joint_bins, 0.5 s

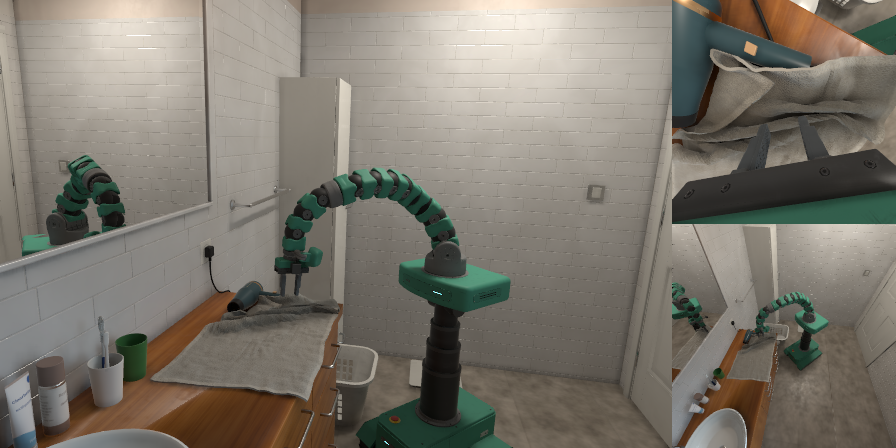R joints 44 16 -25 13 34 22 -97, 668 -124 260, 8 0 -100, -99 13 -8, 40. Torso joints 276. Camera 1345 1153 799, -55 -81 -20, -83 55 3

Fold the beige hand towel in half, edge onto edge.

145 137 126 115 106 136 76 93 128
